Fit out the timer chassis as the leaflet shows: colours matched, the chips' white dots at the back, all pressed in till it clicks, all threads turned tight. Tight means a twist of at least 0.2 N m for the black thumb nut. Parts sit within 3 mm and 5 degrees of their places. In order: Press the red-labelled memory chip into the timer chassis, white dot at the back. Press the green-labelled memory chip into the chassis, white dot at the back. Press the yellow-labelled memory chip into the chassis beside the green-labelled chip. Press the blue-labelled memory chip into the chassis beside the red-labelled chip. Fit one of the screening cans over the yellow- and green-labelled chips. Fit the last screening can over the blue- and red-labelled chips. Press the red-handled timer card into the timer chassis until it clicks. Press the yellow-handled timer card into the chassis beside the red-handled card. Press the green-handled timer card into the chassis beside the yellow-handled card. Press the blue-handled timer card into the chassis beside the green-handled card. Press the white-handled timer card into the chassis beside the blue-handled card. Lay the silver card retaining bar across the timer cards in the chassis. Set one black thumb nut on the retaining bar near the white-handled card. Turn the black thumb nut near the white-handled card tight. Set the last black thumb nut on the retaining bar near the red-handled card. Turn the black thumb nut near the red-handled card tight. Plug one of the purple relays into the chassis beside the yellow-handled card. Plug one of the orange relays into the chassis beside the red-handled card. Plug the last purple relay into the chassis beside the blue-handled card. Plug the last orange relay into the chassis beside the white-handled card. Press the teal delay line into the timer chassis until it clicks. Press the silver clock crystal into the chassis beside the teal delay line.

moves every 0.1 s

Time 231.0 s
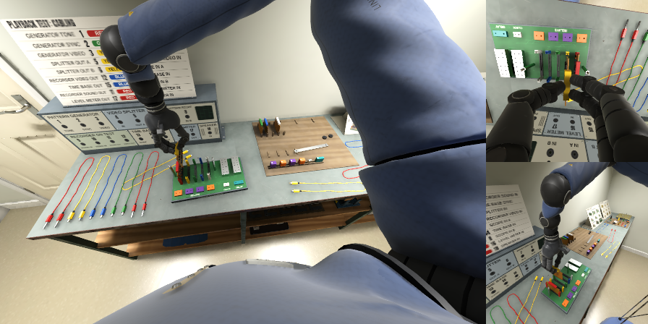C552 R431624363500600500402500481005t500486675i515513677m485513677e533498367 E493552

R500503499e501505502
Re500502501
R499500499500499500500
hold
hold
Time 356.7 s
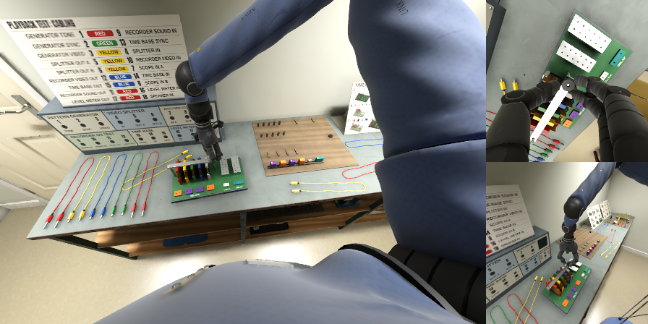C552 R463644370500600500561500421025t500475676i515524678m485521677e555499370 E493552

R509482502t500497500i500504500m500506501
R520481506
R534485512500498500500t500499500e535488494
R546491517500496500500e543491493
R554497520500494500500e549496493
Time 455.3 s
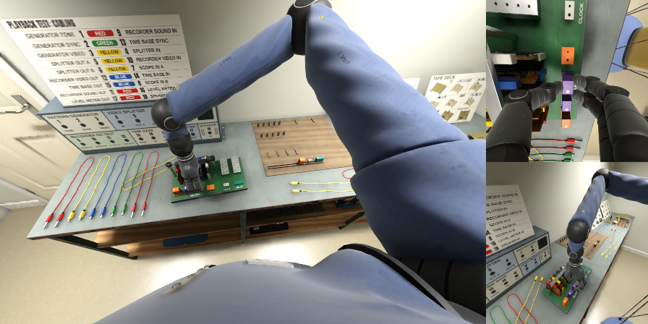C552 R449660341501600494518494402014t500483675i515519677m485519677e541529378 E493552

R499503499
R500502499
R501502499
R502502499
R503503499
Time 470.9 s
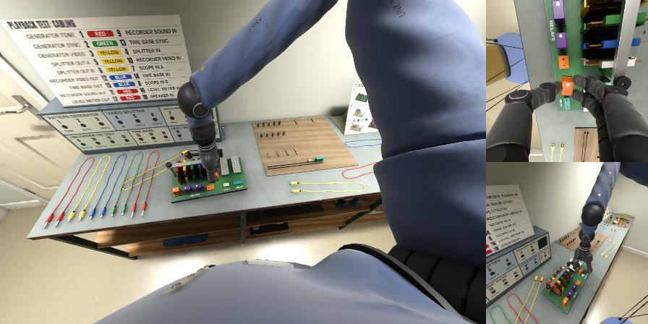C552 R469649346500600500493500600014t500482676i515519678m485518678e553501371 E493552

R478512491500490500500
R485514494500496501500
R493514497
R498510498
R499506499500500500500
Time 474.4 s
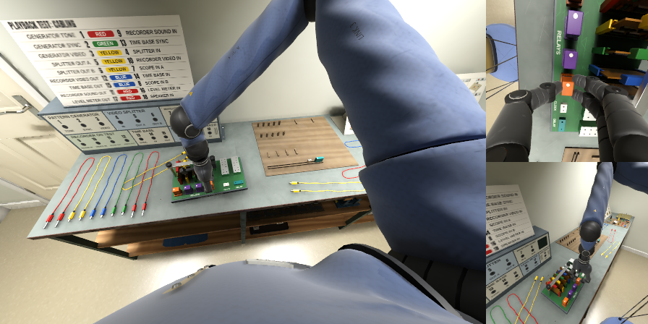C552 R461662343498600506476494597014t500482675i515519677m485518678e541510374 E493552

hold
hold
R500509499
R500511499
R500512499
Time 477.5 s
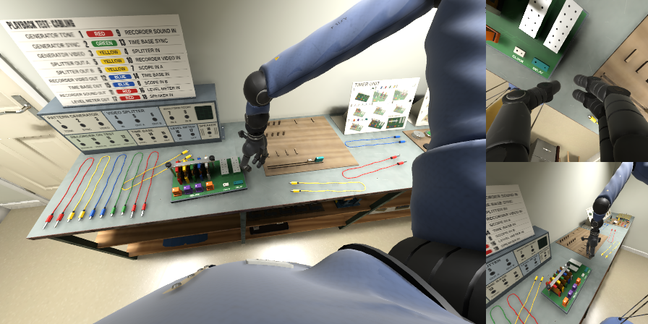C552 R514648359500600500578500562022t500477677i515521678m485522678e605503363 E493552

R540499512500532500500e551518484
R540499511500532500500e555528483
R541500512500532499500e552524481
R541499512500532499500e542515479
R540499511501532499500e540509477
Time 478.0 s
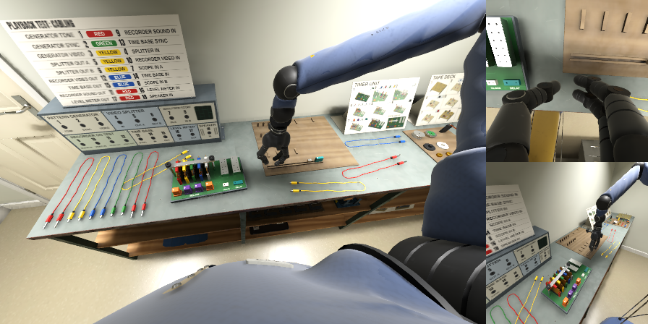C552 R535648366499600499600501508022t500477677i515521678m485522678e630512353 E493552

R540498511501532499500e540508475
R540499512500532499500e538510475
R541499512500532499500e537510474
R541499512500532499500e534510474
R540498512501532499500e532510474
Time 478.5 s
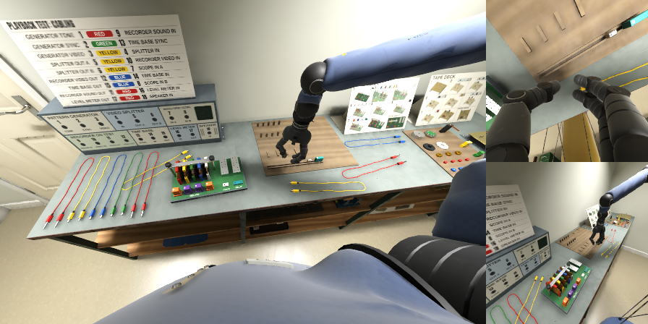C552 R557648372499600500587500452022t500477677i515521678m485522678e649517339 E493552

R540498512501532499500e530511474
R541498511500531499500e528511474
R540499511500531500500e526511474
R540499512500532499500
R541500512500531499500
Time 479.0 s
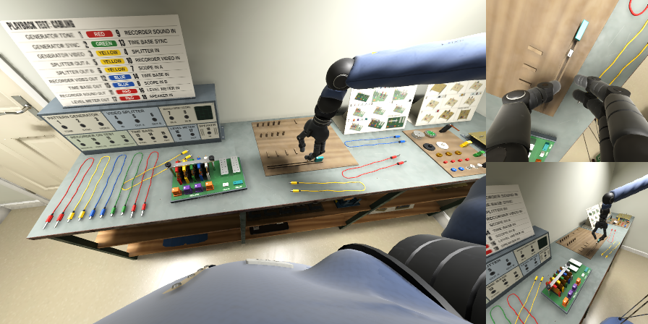C552 R576648378499600500552500414022t500477677i515521678m485522678e664522326 E493552

R541503512500526499500
R541505512501521499500e519511478
R537508511501515499500
R531511509501509499500
R520513505
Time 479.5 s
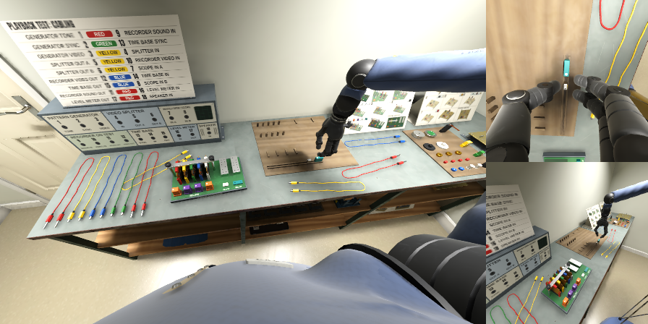C552 R598652386500600500513500401022t500477677i515521678m485522678e672528316 E493552

R511514503500501499500
R504512501
R501509500e502512501
R499505499e504512498
R499502498e503510498
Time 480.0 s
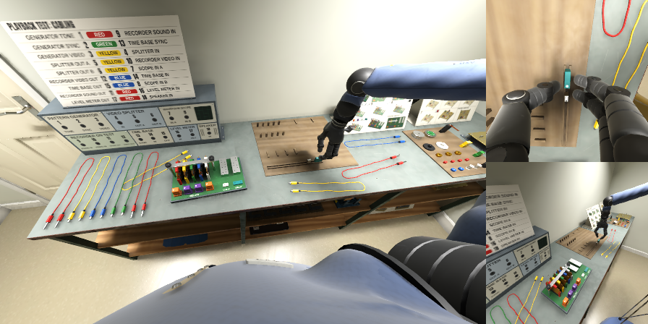C552 R602658387500600500512500401022t500477677i515521678m485522678e673532316 E493552

Re503508498
hold
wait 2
R499499499
hold
hold
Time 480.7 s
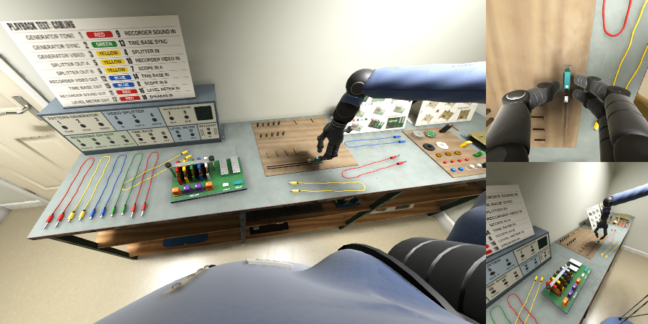C552 R602659387500600500513500401022t500477677i515521678m485522678e673534316 E493552

hold
R499505499
R500512499500499500500
R500516498
R499515499501499500500
R499512499e501513500
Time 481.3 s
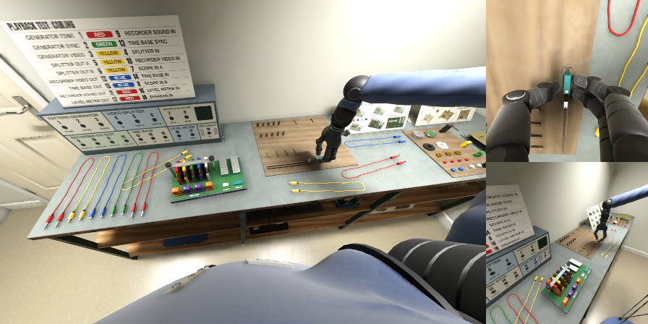C552 R602665386500600500514500401022t500477677i515521678m485522678e673537317 E493552

R499507499e503514498
R500503498
hold
hold
Rt500504500i500497500m500496500
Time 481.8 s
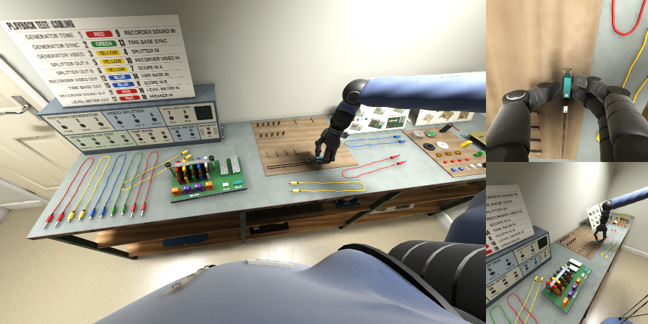C552 R602667386500600500514500401022t500477677i515521678m485522678e673540317 E493552

Rt500505500i500496500m500495500
R499498499t500505500m500495500
Rt500505500i500496500m500495500
Rt500505500i500496500m500495500
Rt500501500i500496500m500495500
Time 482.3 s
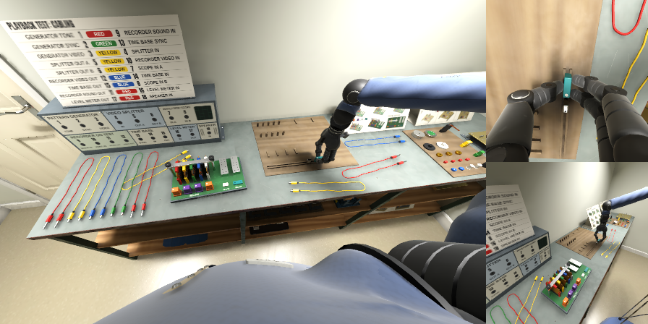C552 R602667386500600500514500401010t500483677i515517678m485516678e673540317 E493552

Rt500507497i500496498m500495498
Rt500521490i500485494m500484493
Rt500534480i500476488m500475487
Rt500536478i500473486m500472485
Ri500472486m500471485
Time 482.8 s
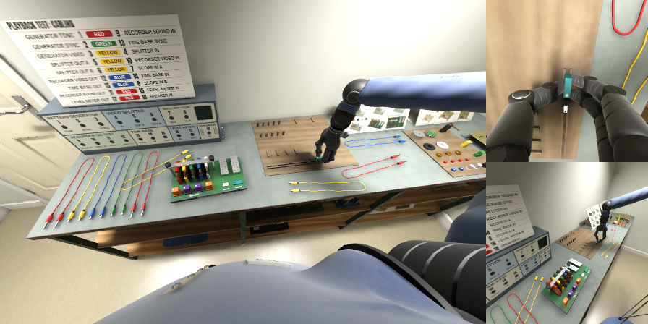C552 R602667386500600500514500401006t500486675i515515677m485514678e673540317 E493552

hold
hold
R499492499
R498484499
R494473497
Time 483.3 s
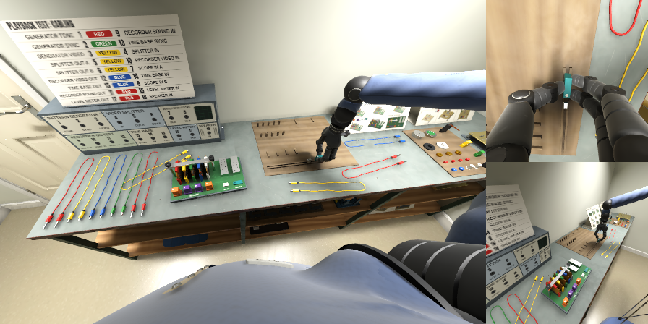C552 R602663386500600501514501401006t500486675i515515677m485514678e674539316 E493552

R487466495
R475466491
R463472487499499500500e490486513
R450479483e482486523
R442486481499499500500e476488530
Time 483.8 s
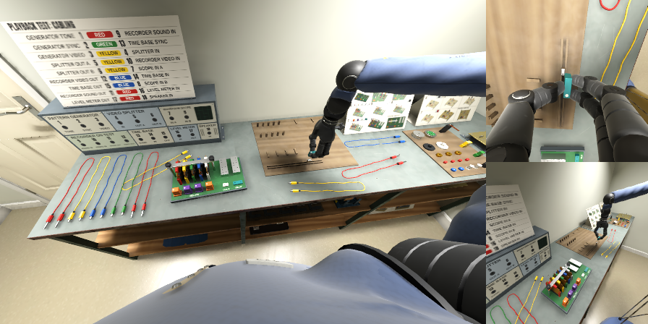C552 R587651382500600501515501401006t500486675i515515677m485514678e670533321 E493552

R438493479e472491534
R437496478500499500500e469493536
R437497477500498500500e466494537
R437497477e461494538
R437497478e458495538
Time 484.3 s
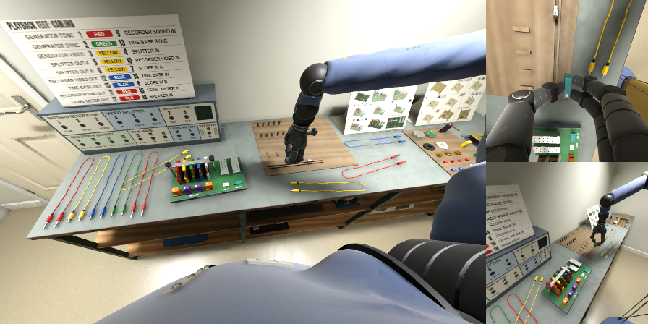C552 R552648369501600501517501401006t500486675i515515677m485514678e651527341 E493552

R436497478499499501500e453495538
R437498478e449496537
R436498478500498501500e447496535
R436498478e444497533
R439498478e442500530
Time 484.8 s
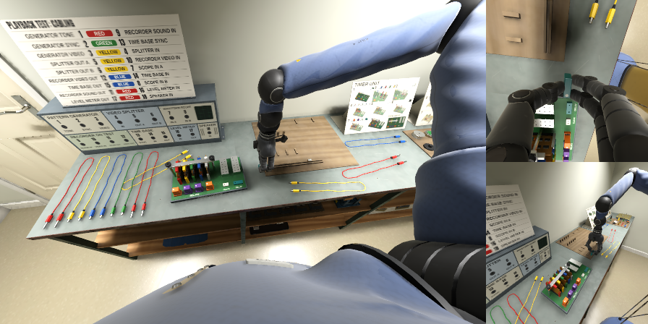C552 R523648359501600501519500402006t500486675i515515677m485514678e622523361 E493552

R443500480500499501500e445502526
R449504482e450504521
R457507485
R466510487
R477514491t500534480
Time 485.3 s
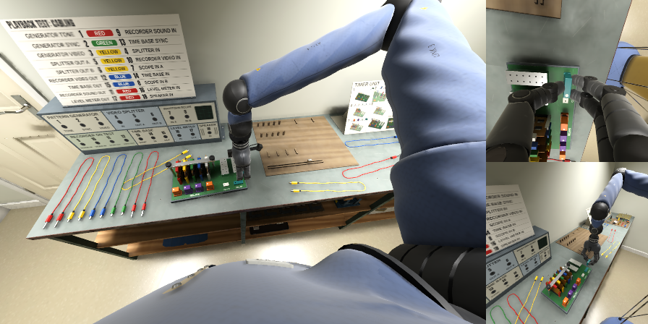C552 R497651350500600500520500402006t500486675i515515677m485514678e595525373 E493552

R486516494
R493514497
R497510498500500500500
R499505499
R499502499
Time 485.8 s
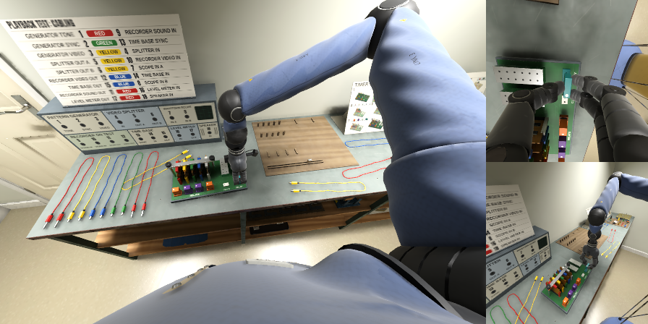C552 R495657349500600500520500402006t500486675i515515677m485514678e590530375 E493552

R499500499
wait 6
Ri500472486m500470484
hold
hold
R499501500498499500500
R498503501497498499500
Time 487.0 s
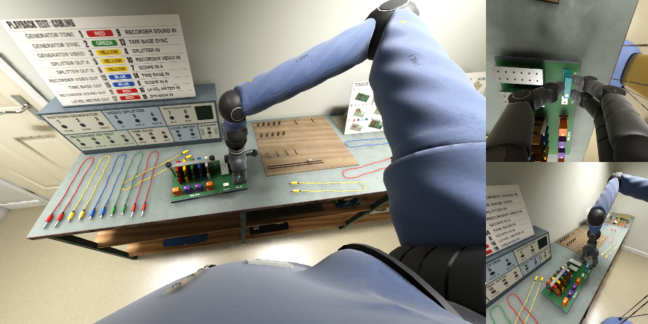C552 R494658350500600498521499402006t500486675i515515677m485514678e590531375 E493552

R498504501497498499500
R498504500498498499500
R499504500
R499504499
R499503499
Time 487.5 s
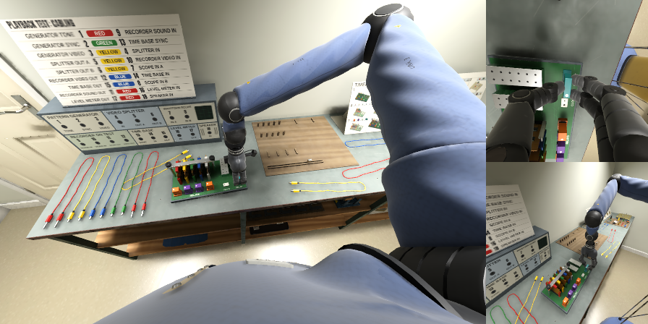C552 R494661350501600496523496403006t500486675i515515677m485514678e590533376 E493552

R499502499
R500501499
R501501499
R502501500
R502501500500500500500
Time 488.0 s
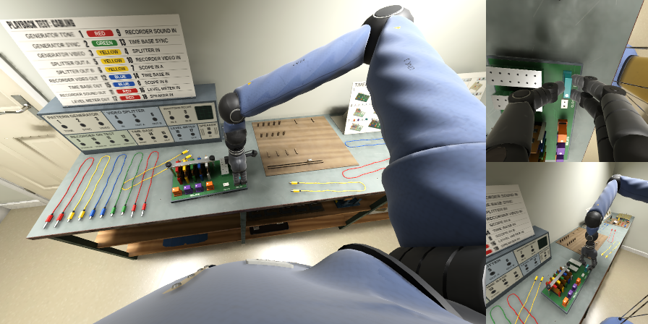C552 R495662350501600496523496403006t500486675i515515677m485514678e590534376 E493552

R501502499
R499503499
R499506499
R499509499e498505501
R500508499t500533481
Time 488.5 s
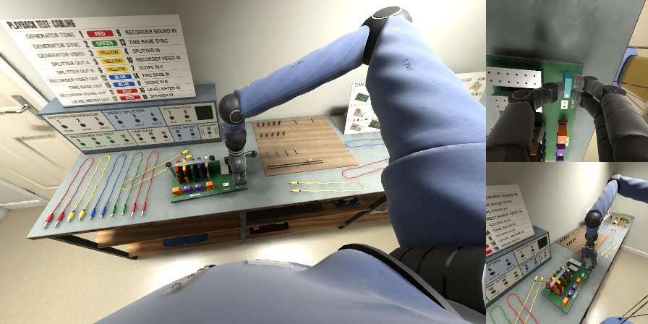C552 R494663351501600496523496403006t500486675i515515677m485514677e590535376 E493552

Rt500534479m500471486
hold
hold
R500508499
R500510499
R500511499
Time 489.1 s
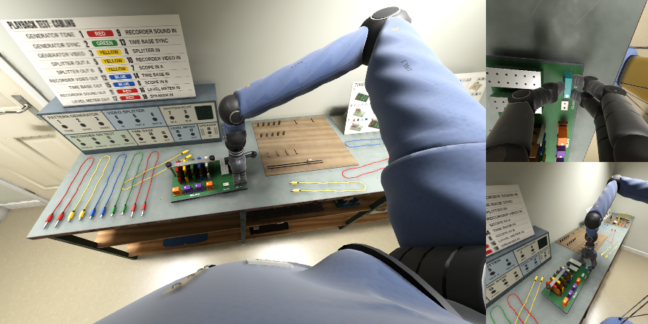C552 R494663351501600496523496403006t500487675i515515677m485514677e589535376 E493552

R500509499
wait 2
R500506498t500518492i500485495m500485494
R500503498t500500501i500499500m500499500
R500501498t500499500i500501500m500501500
R500500498t500498500i500502500m500502500
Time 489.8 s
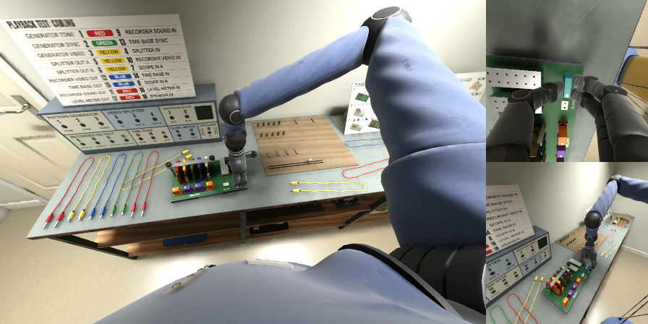C552 R494663350501600496523496403009t500485676i515517677m485516678e590535376 E493552

Rt500498499i500502500m500502500
R500497498
R500491498
R500485499t500501500i500498500m500499500
R504479501
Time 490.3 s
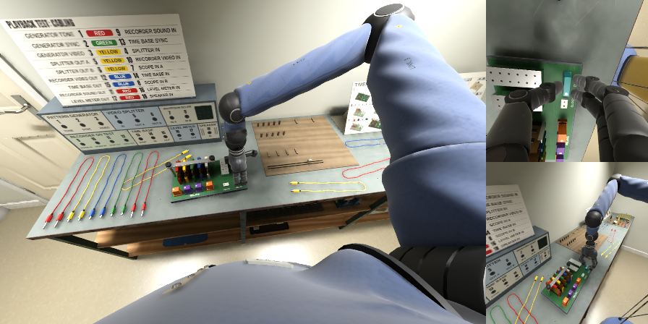C552 R495660350501600496523496403013t500483675i515518677m485518678e590533375 E493552

R511476504501501500500m500500499
R525478509501504500500t500498501i500501500m500501500e535485488
R538482513501507500500t500497501e548488483
R550487518501512500500t500497501m500501501e560493477
R557493520501515500500i500501501e564498472
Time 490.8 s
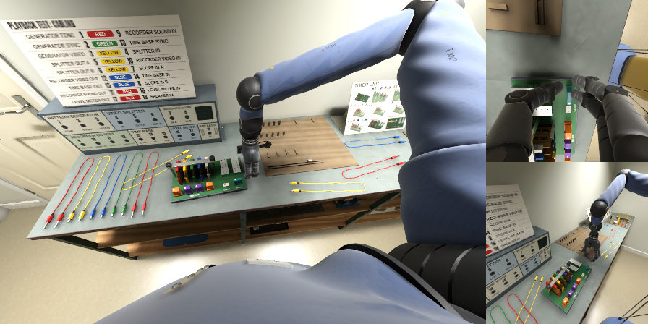C552 R510651356500600498513498401015t500481676i515518677m485518678e610526368 E493552

R559496522501517499500m500501500e563502470
R560498522501518499500e561504467
R560499522501518499500e560506464
R559498521501518499500t500499500e556507463
R560498521501518499500e553507461
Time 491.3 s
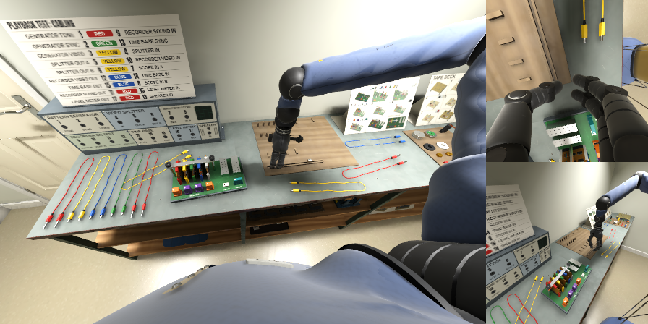C552 R538650367500600499485499401016t500480676i515519678m485519678e641527350 E493552

R559498521502518499500e548508461
R559499522501518499500e545509461
R558499521501517499500e539509463
R553502520501515499500e530509469
R546505517501513499500e524509474
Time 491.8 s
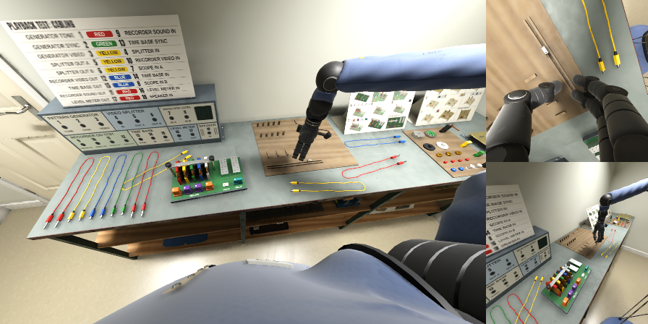C552 R572651380499600500452500412017t500480676i515519678m485519678e662531331 E493552

R538508514500509499500
R530510511500505499500
R521513507
R513515504
R505513501
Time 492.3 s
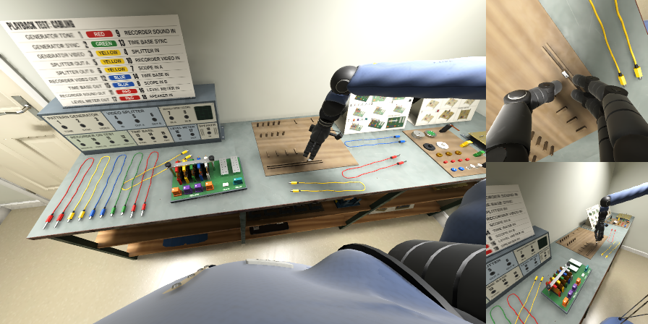C552 R587657385500600499444499417017t500480676i515519678m485519678e668536324 E493552

R500509500501500500500
R499505499
hold
R499500499
hold
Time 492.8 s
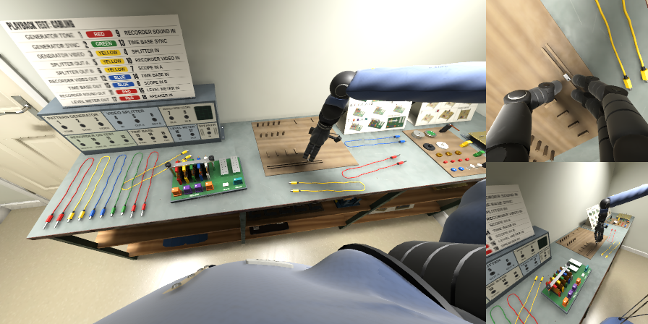C552 R587660385500600500444500417017t500480676i515519678m485519678e668538324 E493552

hold
hold
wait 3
R499504499500499500500
R499511499500497500500
R499515499500497500500
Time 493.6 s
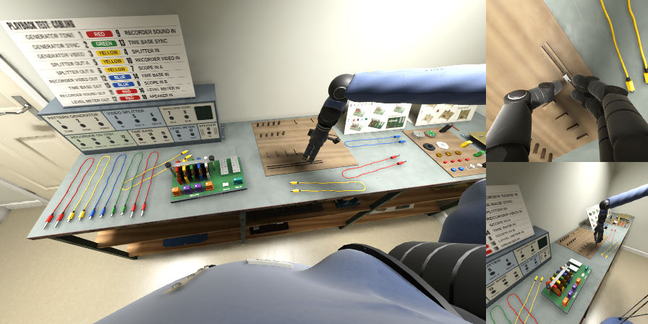C552 R587663386500600500446500416017t500480676i515519678m485519678e668539325 E493552

R500515498500498500500e498505503
R500512498
R499507498501499500500
hold
hold
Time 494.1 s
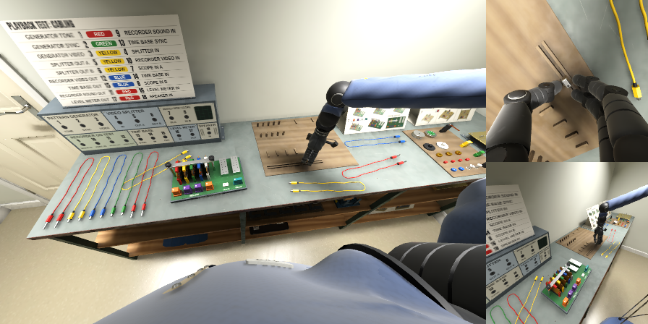C552 R587669385500600500448500415017t500480676i515519678m485519678e667540326 E493552

hold
Rt500504500i500494500m500495500
hold
Rt500504500i500494499m500495500
Rt500504500i500494499m500495500
Rt500504500i500494500m500495500
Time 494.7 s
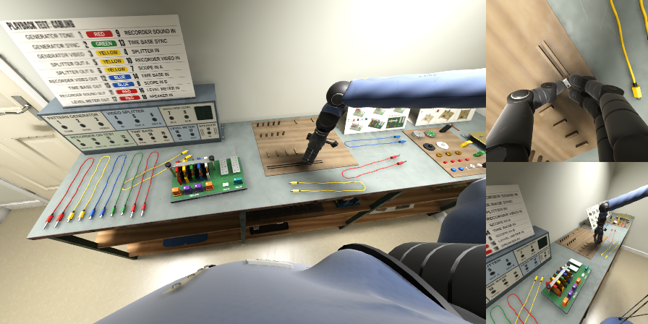C552 R587669385500600500448500415008t500483676i515513678m485514678e667540326 E493552

Rt500499500i500500499m500495500
Ri500500499m500495500
Rt500514494i500488495m500491496
Rt500529486i500477490m500482490
Rt500536478i500470484m500476485
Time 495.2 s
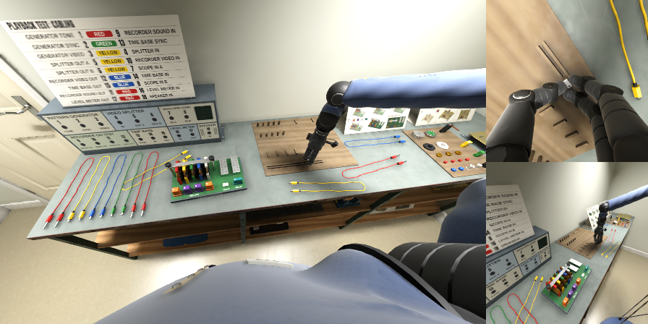C552 R587669385500600500448500415000t500489675i515513678m485501674e667540326 E493552

Rt500531481i500467483m500482489
Ri500466482
hold
hold
R499492499i500465482
R498484499
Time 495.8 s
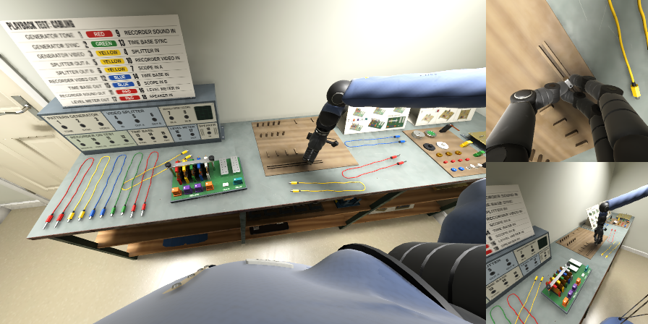C552 R587667385500600500448500415000t500490674i515513679m485499673e667540326 E493552

R493476497
R486472495
R473475490e489489511
R459482486e482490520
R447489482499499499500e475492529
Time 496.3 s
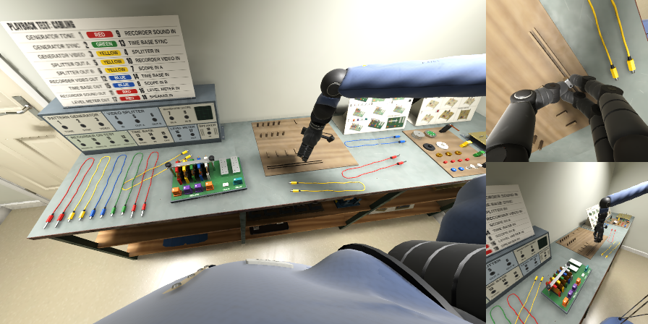C552 R574656381500600501448501415000t500490674i515513679m485499673e664535329 E493552

R440493479499498500500e467492534
R437495477500497500500
R436494476t500529483i500465481
R436494476500498500500e457496537
R436494477499498501500e452494536
